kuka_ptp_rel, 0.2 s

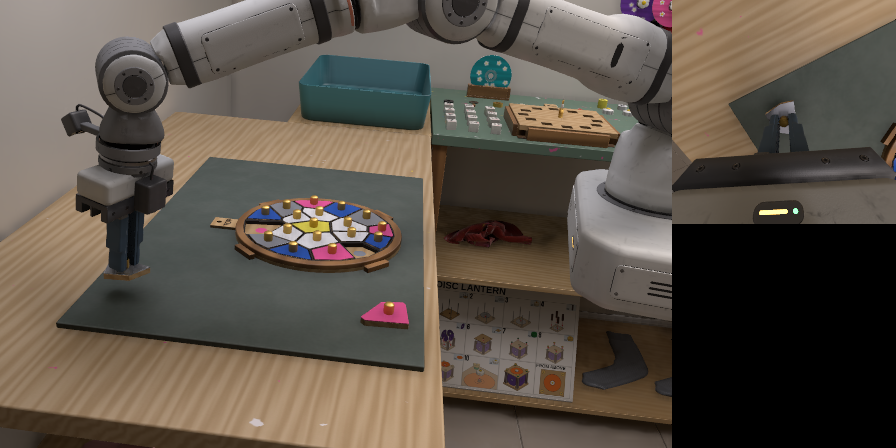R joints -34 68 43 -5 65 47, 702 412 60, 11 -2 -99, -19 -98 0, 11. Torso joints 511. Camera 269 1085 447, 23 -89 -39, -96 -28 7

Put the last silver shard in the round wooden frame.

PTP_REL {A1 0.86, A2 -7.26, A3 13.08, A4 1.22, A5 -5.21, A6 -15.39}
GRIP(0.3)
